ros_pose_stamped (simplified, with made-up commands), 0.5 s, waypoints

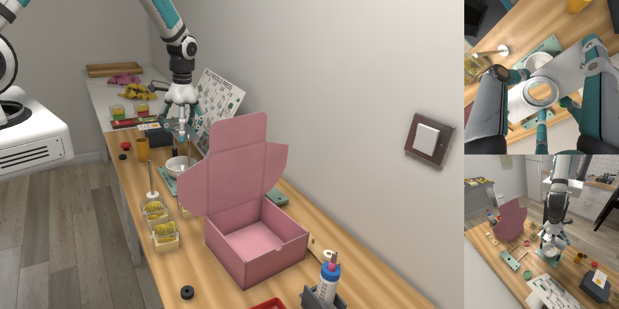R 565 123 196, -3 4 -100, 95 -29 -4, 69, tips 0 -44 147, 97 -32 141, 24 34 146, -24 34 146, -100 -33 139. Base. Camera 1 -688 606, 62 63 -46, 72 -69 3
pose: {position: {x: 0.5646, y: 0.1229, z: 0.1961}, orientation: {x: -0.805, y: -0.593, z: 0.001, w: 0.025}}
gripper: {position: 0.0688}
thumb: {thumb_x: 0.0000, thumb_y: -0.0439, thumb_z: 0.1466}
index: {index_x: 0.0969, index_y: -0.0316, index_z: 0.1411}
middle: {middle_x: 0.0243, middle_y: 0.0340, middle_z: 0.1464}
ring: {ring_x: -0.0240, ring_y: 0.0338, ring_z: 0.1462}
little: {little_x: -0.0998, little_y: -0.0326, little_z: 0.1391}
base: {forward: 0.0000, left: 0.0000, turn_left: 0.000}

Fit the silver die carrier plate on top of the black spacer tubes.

pose: {position: {x: 0.5646, y: 0.1234, z: 0.1879}, orientation: {x: -0.802, y: -0.596, z: 0.002, w: 0.025}}
gripper: {position: 0.0534}
thumb: {thumb_x: 0.0000, thumb_y: -0.0198, thumb_z: 0.1377}
index: {index_x: 0.0909, index_y: -0.0298, index_z: 0.1445}
middle: {middle_x: 0.0259, middle_y: 0.0145, middle_z: 0.1411}
ring: {ring_x: -0.0258, ring_y: 0.0139, ring_z: 0.1411}
little: {little_x: -0.0922, little_y: -0.0300, little_z: 0.1437}
